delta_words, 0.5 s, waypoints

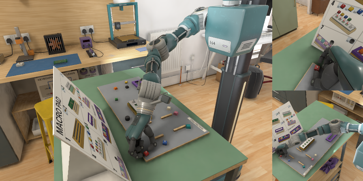R 6 487 421, 26 90 -35, -80 0 -60, 14, tips 17 27 106, 17 68 108, 6 43 75, -10 40 66, -21 39 60. Base. Camera 501, -3 49 87, 100 6 0

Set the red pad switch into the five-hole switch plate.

R right 1 down 4 near 2 tipaway 0 close 7t501505500i501495500m499500500r500499500l500500500 B500500500
